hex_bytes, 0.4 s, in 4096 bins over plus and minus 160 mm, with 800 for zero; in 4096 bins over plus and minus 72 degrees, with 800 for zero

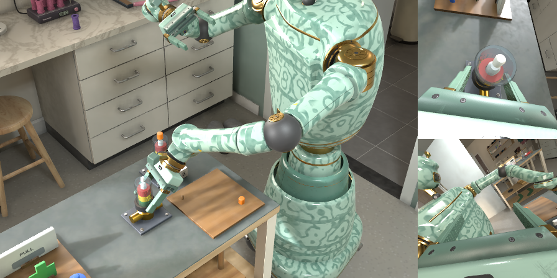R -39 777 1531, 67 7 -74, -70 40 -59, 110. L -185 1077 1117, -58 75 -32, -49 -1 87, 70. Camera 1141, 0 61 79, 100 1 0

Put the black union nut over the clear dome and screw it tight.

8008008018008008000007FC7FB818A6A80254E5DA
